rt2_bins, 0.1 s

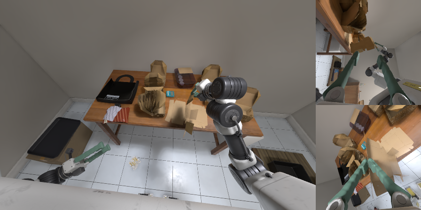R 593 -154 344, 64 14 -75, -44 -74 -51, 0. L 300 297 207, 65 -76 9, -15 -1 99, 60. Head 6 52. Camera 160 8 767, 62 6 -78, 10 -100 0

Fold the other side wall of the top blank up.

0 137 121 127 113 123 140 255 128 128 128 128 128 128 131 128 128
